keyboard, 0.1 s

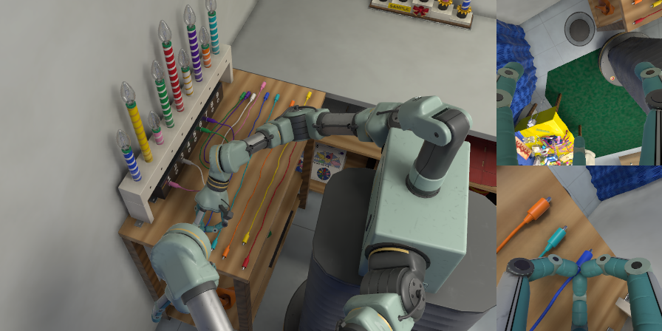R -164 1261 665, -31 83 -47, -95 -29 12, 6, tips 0 -11 132, 10 5 131, -9 6 132. L -122 941 332, 0 100 0, 27 0 96, 142, tips 0 82 147, 71 -41 147, -71 -41 147. Base. Camera 1303, -2 82 58, 100 3 0

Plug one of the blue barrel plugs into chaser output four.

R> d7 r7 w20 e6 x6 thumb 0 2 -1 index -1 -1 -1 middle 1 -1 -1
